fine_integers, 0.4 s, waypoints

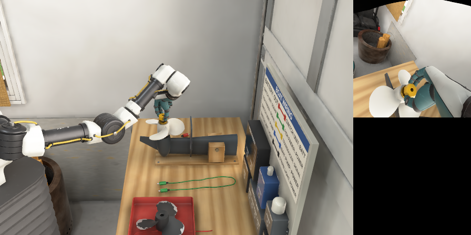R 618 -353 1050, 0 0 -100, 43 90 0, 30, tips 17 25 124, 23 70 125, 6 70 124, -10 40 63, -21 40 57. Base. Camera -476 -1126 1872, 71 46 -53, 54 -84 -1
61772,-35261,105006,-6956,-30619,38,3022,1713,2501,12370,2337,7000,12481,586,7047,12420,-979,4017,6275,-2122,3953,5684,0,0,0

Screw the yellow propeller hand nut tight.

61807,-35156,105062,-13896,-28202,146,1440,1967,6527,10568,2099,4852,11790,542,4940,11619,-976,4062,5852,-2081,4066,5370,16,1,2
